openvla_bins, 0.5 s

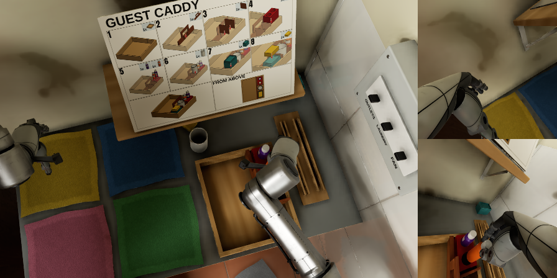R 191 56 1110, -1 34 94, 43 -85 31, 14, tips 16 37 134, 25 66 135, 6 67 135, -11 61 131. L -436 27 1031, -1 34 94, 32 89 -32, 104, tips 9 10 133, 25 -112 135, 6 -113 135, -11 -113 131. Base. Camera 2083, 1 -34 -94

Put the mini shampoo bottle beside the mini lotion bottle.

124 130 129 128 129 129 0 127 123 130 128 130 129 129 129 129 128 128 128 128 128 128 128 128 128 255 128 128 128 128 128 128 128 128 128 128 128 128 128 128 128
